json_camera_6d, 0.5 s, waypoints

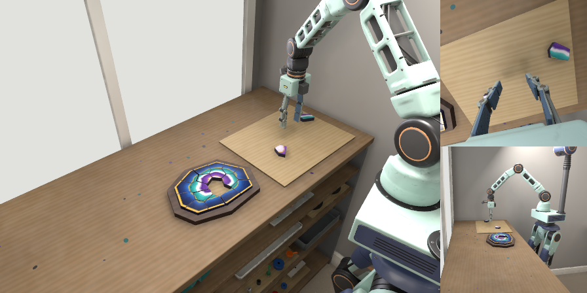R 267 -102 1242, 2 80 60, 80 -37 47, 65. Base. Camera 754, -1 -80 -61
{"arm": {"position": [0.267, -0.102, 1.242], "rotation": [-0.601, -0.467, 0.649, 0.799, -0.370, 0.474], "gripper": 0.065}, "base": [0.000, 0.000, 0.000]}

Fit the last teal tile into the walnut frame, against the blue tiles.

{"arm": {"position": [0.350, -0.156, 1.324], "rotation": [-0.625, -0.457, 0.633, 0.780, -0.389, 0.490], "gripper": 0.065}, "base": [0.000, 0.000, 0.000]}
